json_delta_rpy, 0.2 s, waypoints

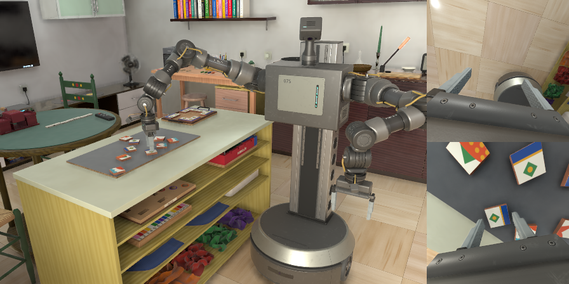R 543 -552 783, 0 0 -100, -58 -81 0, 61. L 480 344 686, 0 0 -100, 0 -100 0, 110. Base. Camera 1676 592 1375, -77 -54 -34, -56 83 -3

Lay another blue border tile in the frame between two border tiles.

{"right": {"position": {"x": 0.1, "y": 0.0, "z": -3.2}, "rotation": {"roll": 0.0, "pitch": 0.0, "yaw": 0.5}}, "left": {"position": {"x": 0.1, "y": 0.0, "z": -0.2}}}
